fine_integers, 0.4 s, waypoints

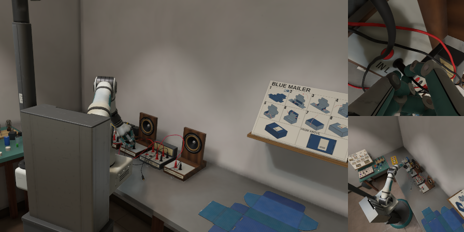R 708 167 75, 21 -56 -80, -33 -81 48, 22, tips 0 24 109, 8 -2 143, -16 -18 82, -5 8 144, -15 -5 147. Base. Camera -720 -542 787, 91 29 -30, 33 -94 9
70801,16707,7482,25267,-3507,3996,2218,0,2367,10915,844,-240,14325,-1555,-1838,8161,-508,806,14350,-1534,-491,14731,0,0,0

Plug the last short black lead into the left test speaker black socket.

70867,16521,7709,25308,-3513,3953,1933,0,2830,9993,-304,264,13575,-1224,-1653,9276,351,-57,13746,-1478,-496,14663,2,15,-2
